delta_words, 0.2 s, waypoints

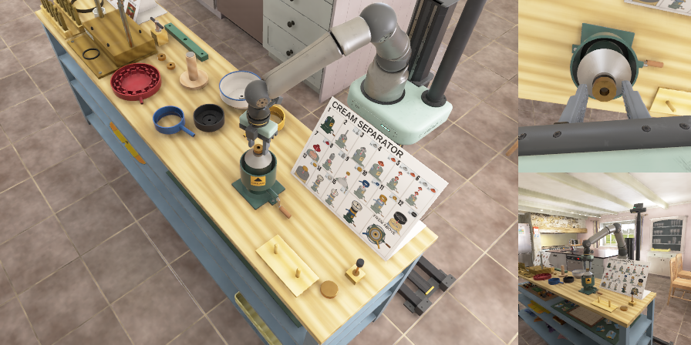R 0 1025 880, 0 100 0, 81 0 -59, 44. Base. Camera 2049, 0 80 60, 100 0 0

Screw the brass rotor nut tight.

R right 0 ccw 25 B500500500
